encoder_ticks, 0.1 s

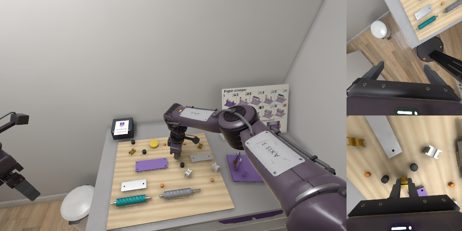R joints 80 15 -118 41 -61 15 -116, 616 -211 49, 0 0 -100, -85 52 0, 19. L joints 145 46 -139 111 -73 30 98, 454 272 350, 0 0 -100, -71 -70 1, 110. Torso joints 880. Base. Camera 139 -26 741, 73 -25 -64, -32 -95 0
2955,2215,706,2515,1349,2219,729,19,3695,2575,461,3314,1221,2395,3164,110,880,0,0,2048

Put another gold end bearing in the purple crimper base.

3016,2325,748,2669,1302,2171,789,11,3697,2576,462,3316,1221,2395,3165,110,880,0,0,2048
